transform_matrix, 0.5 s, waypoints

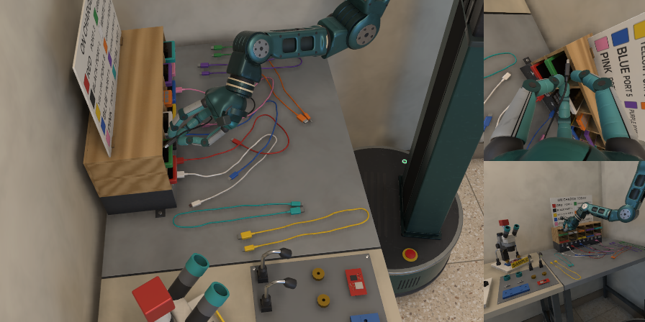R 534 353 196, 80 36 -48, 57 -69 44, 9, tips 0 -9 153, 18 11 156, -8 4 153. Base. Camera 245 1081 1058, 13 -61 -78, -99 -14 -6
matrix: 0.178 0.572 0.801 0.534 0.627 -0.693 0.356 0.353 0.759 0.438 -0.482 0.196; gripper: 0.009; thumb: 0.000 -0.009 0.153; index: 0.018 0.011 0.156; middle: -0.008 0.004 0.153
base: 0.000 0.000 0.000

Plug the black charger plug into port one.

matrix: 0.178 0.572 0.801 0.539 0.627 -0.693 0.356 0.364 0.759 0.438 -0.482 0.184; gripper: 0.008; thumb: 0.000 -0.009 0.152; index: 0.018 0.010 0.156; middle: -0.007 0.004 0.152
